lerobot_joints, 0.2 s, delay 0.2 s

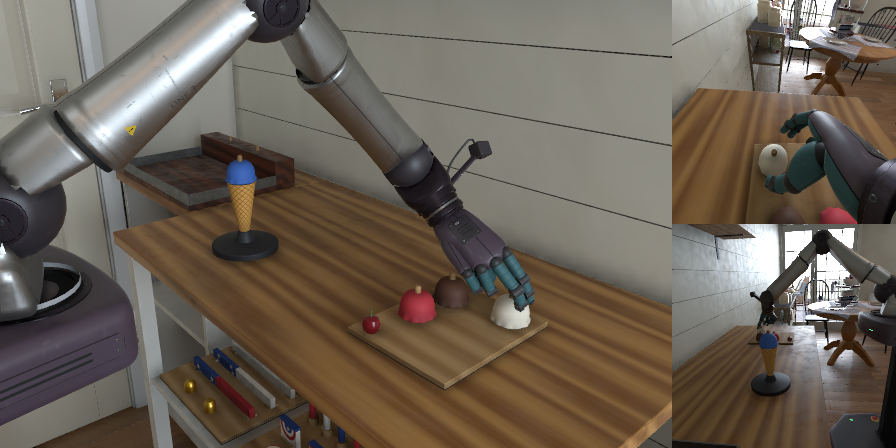R joints 26 55 17 81 103 -57 -17, 626 -286 70, 43 -22 -87, -46 -89 0, 71, tips 15 4 124, 24 89 125, 6 90 125, -10 40 66, -22 39 59. Torso joints 684. Camera -143 -670 493, 68 64 -36, 69 -73 -1
{"j1.pos": 25.6, "j2.pos": 54.7, "j3.pos": 17.3, "j4.pos": 80.9, "j5.pos": 103.0, "j6.pos": -57.0, "j7.pos": -17.2, "grip.pos": 74, "thumb_x.pos": 15.1, "thumb_y.pos": 3.8, "thumb_z.pos": 124.1, "index_x.pos": 23.8, "index_y.pos": 89.4, "index_z.pos": 125.4, "middle_x.pos": 6.3, "middle_y.pos": 89.5, "middle_z.pos": 125.0, "ring_x.pos": -9.9, "ring_y.pos": 40.2, "ring_z.pos": 65.8, "little_x.pos": -21.6, "little_y.pos": 38.6, "little_z.pos": 59.1, "t1.pos": 683.8}

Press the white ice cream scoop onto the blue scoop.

{"j1.pos": 24.8, "j2.pos": 60.2, "j3.pos": 16.1, "j4.pos": 77.1, "j5.pos": 101.1, "j6.pos": -55.6, "j7.pos": -15.2, "grip.pos": 74, "thumb_x.pos": 15.7, "thumb_y.pos": 4.0, "thumb_z.pos": 124.4, "index_x.pos": 23.7, "index_y.pos": 90.0, "index_z.pos": 125.4, "middle_x.pos": 6.4, "middle_y.pos": 90.2, "middle_z.pos": 125.0, "ring_x.pos": -10.0, "ring_y.pos": 40.1, "ring_z.pos": 66.0, "little_x.pos": -21.0, "little_y.pos": 38.8, "little_z.pos": 58.8, "t1.pos": 683.9}
